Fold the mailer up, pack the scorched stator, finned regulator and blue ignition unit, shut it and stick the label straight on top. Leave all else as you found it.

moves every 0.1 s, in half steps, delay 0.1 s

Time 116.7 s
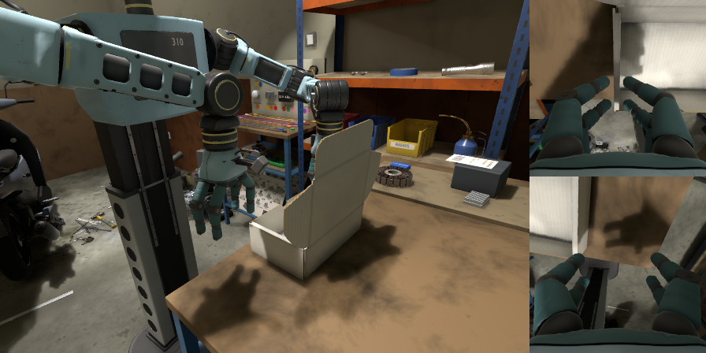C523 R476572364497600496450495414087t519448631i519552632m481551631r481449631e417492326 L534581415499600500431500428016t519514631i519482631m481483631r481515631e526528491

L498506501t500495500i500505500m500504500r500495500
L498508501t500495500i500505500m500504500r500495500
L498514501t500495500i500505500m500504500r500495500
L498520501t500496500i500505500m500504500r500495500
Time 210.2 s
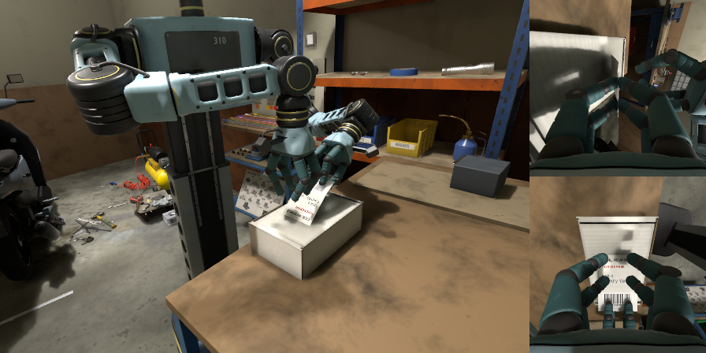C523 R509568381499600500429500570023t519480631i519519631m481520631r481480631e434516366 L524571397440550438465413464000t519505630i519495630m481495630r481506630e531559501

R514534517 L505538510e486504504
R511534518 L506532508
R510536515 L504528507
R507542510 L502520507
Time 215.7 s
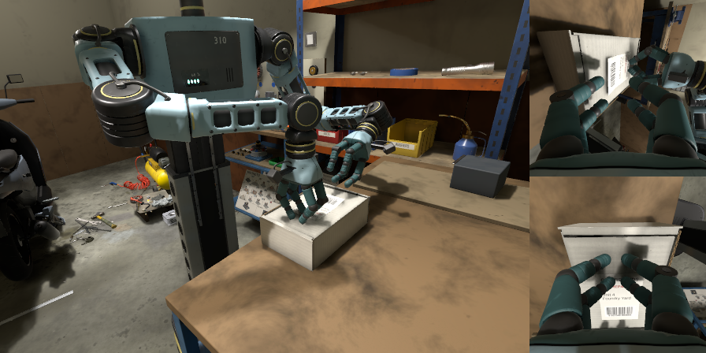C523 R514584385501600499429501571016t518483630i519515630m481514630r481487629e438523371 L542575415440550438465413464032t519522631i519474632m481478631r481523631e533555513

R524470524t501496502m500504501r500489503
R540472541t500499500m500502500r500495501
R547488553t500501499r500501499
R548506558t500502499r500504499
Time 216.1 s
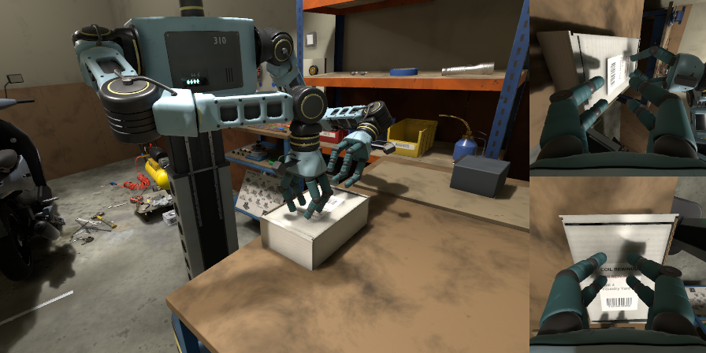C523 R517581388500600500429500571026t519478632i519519631m481520631r481475633e442521373 L542575414440550438465413464032t519522631i519474632m481478631r481523631e533555513

R537518544r500504499
R520528525m500499500
R505526510
hold
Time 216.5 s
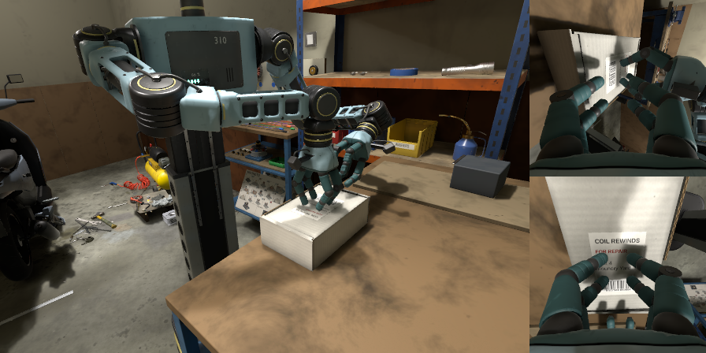C523 R524582396499600500429500571024t519480631i519520631m481521631r481479631e450521379 L542575415440550438465413464032t519522631i519474632m481478631r481523631e533555513

R498500506
R505480510
R515476519t499500500
R525486528
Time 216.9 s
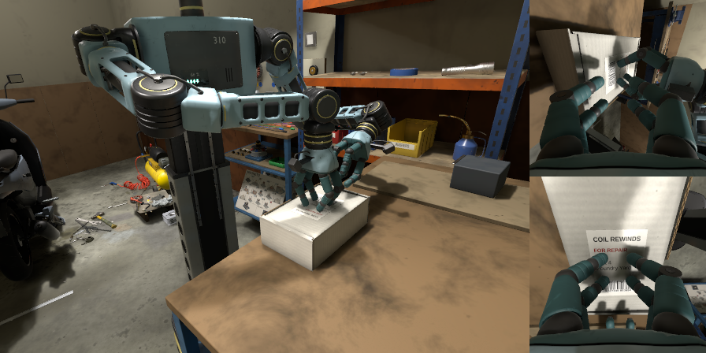C523 R525583397500600499429500571024t519480631i519520631m481520631r481480631e450522380 L541575415440550438465413464032t519522631i519474632m481478631r481523631e533555513

R524508530
R515524521
R503526509
hold
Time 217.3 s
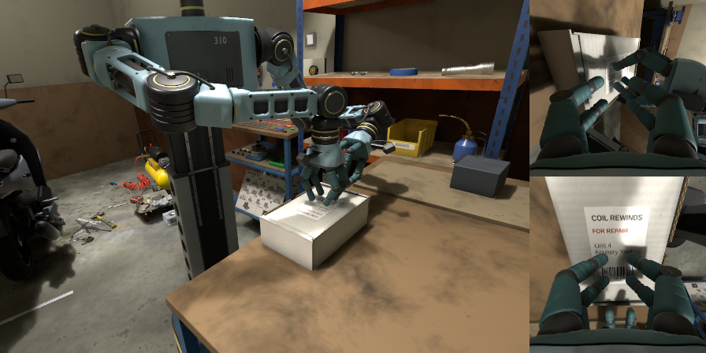C523 R529583401499600500429500571024t518480631i519520631m481520631r481480631e455521384 L542575415440550438465413464032t519522631i519474632m481478631r481523631e533555513

Rt501500500
hold
hold
R496482499t500494501i500506500m500505500r500493501 L516478530
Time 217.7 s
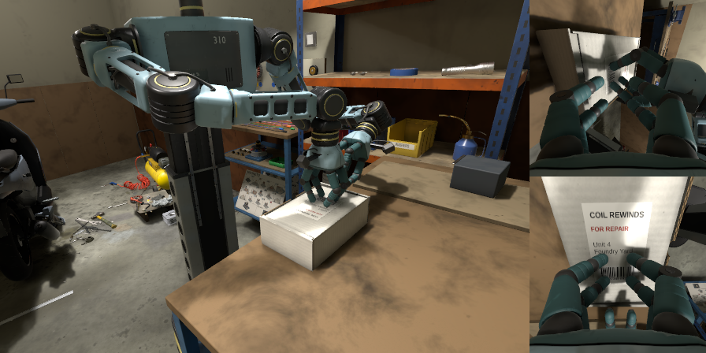C523 R529584402501600499429501571023t518480631i519520631m481520631r481480630e455521385 L541575415440550438465413464032t519522631i519474632m481478631r481523631e533555513

R492450498t500492501r500492501 L532456562
R477410493 L544440586
R457386489t500498500i500502500r500498500 L543436594
R441374482t500501500 L543434594
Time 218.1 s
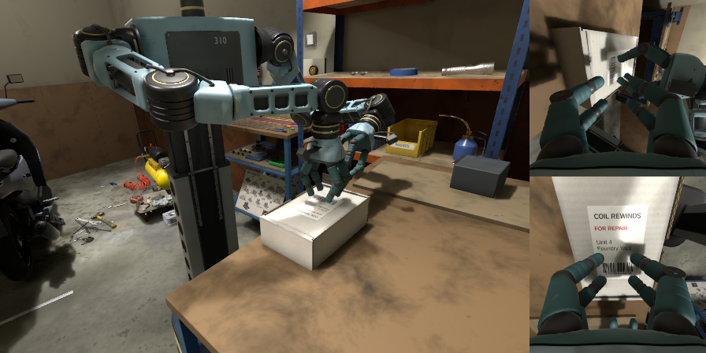C523 R529577401500600500429500571035t519474631i519525631m481524631r481474631e454519382 L546570422440550437465414464032t519522631i519474632m481478631r481523631e533552518

R433372478r500501500 L541438587
R432370476 L530456561
R437378479e463432456 L515476534
R454414486e474438469 Le501502498
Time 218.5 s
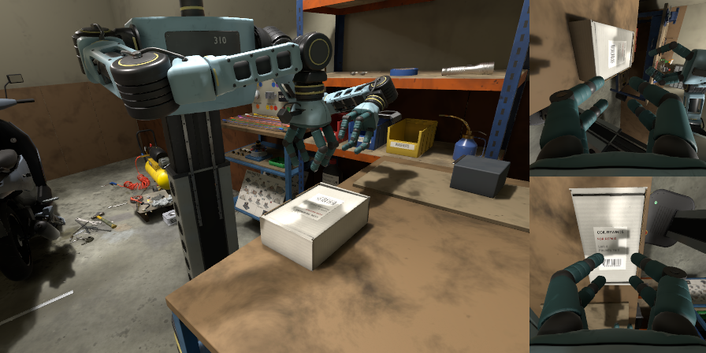C523 R520559398501600500429501571035t519474631i519525631m481525631r481474631e447511373 L553560436440550437465414464032t519522631i519474632m481478631r481523631e533548525

R473454492
hold
hold
R498498501
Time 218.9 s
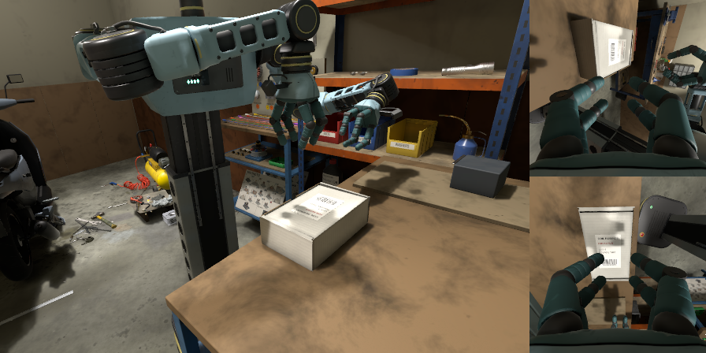C523 R513545396500600500429500571035t519475631i519525631m481525631r481475631e443504368 L554559438440550438465413464032t519522631i519474632m481478631r481523631e533548524

hold
hold
L496498501
L495498503
hold
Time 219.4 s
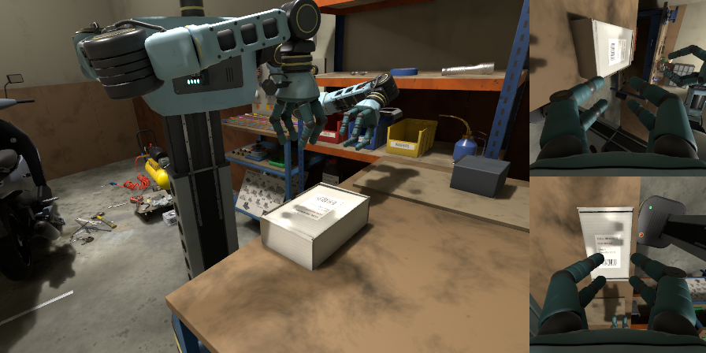C523 R513545396500600500429500571035t519475631i519525631m481525631r481475631e443503369 L554559438440550438465413464032t519522631i519474632m481478631r481523631e533548524

L495498503
hold
hold
hold
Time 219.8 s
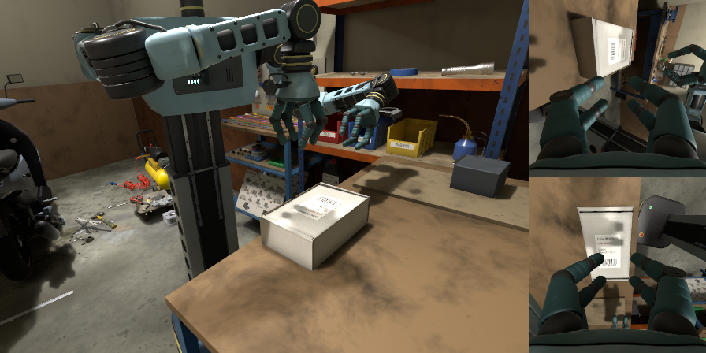C523 R513545396500600500429500571035t519475631i519525631m481525631r481475631e443503369 L554559439440550438465413464032t519522631i519474632m481478631r481523631e533548525

hold
hold
hold
hold
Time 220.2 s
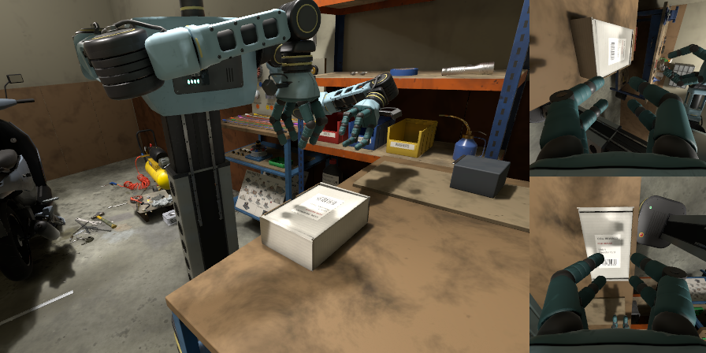C523 R513545396500600500429500571035t519475631i519525631m481525631r481475631e443503369 L554559439440550438465413464032t519522631i519474632m481478631r481523631e533548525

done
